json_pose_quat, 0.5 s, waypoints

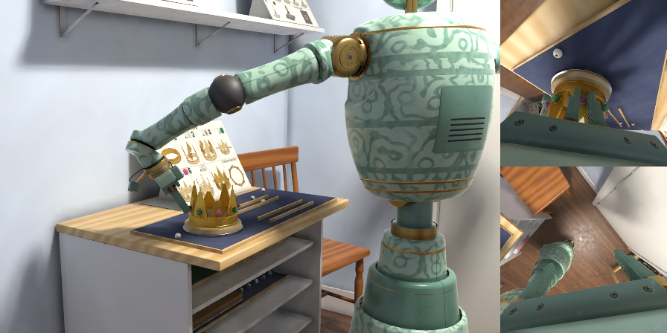R 351 -446 371, 0 0 -100, 0 -100 0, 110. L 268 589 80, -10 -52 -85, 98 -18 0, 14. Base. Camera -1095 1078 438, 88 -45 -17, -45 -89 0
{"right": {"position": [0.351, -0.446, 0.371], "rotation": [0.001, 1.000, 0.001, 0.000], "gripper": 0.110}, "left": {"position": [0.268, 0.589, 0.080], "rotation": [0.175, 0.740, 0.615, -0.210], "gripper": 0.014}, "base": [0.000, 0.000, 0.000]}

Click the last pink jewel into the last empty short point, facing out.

{"right": {"position": [0.351, -0.448, 0.370]}, "left": {"position": [0.270, 0.598, 0.078], "rotation": [0.178, 0.739, 0.613, -0.214], "gripper": 0.000}, "base": [0.000, 0.000, -0.001]}
